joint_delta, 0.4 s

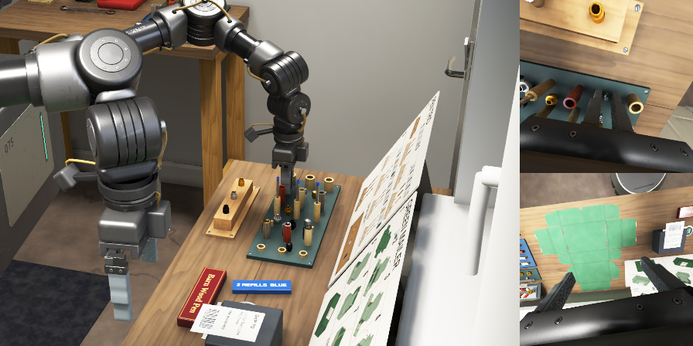R joints -20 146 30 92 -84 51 121, 458 -425 383, 0 0 -100, 0 100 0, 110. L joints 105 45 -124 86 -68 12 124, 557 417 32, 0 0 -100, 12 99 0, 17. Torso joints 672. Base. Camera 726 -1231 1022, -12 86 -50, 99 14 1

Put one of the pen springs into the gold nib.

L500500500499500500499483 B500500500
